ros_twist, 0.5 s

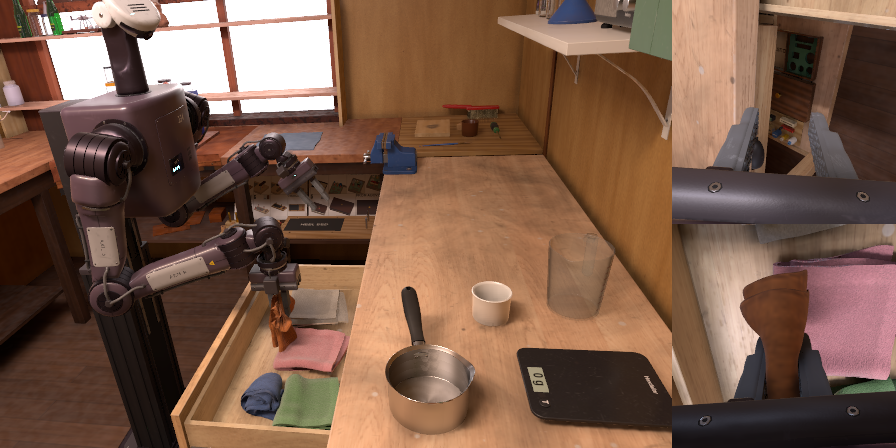R 372 -129 831, 3 0 -100, 100 -1 3, 18. L 420 231 970, 58 0 -82, -82 1 -58, 40. Base. Camera 678 -1106 1514, -14 90 -42, 99 12 -7

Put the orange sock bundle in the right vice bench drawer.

right_twist: {linear: {x: -0.042, y: -0.001, z: -0.057}, angular: {x: 0.01, y: 0.20, z: 0.01}}
right_gripper: {position: 0.009}
left_twist: {linear: {x: 0.000, y: 0.000, z: 0.000}, angular: {x: 0.00, y: 0.00, z: 0.00}}
left_gripper: {position: 0.040}
cmd_vel: {linear: {x: 0.000, y: 0.000}, angular: {z: 0.000}}
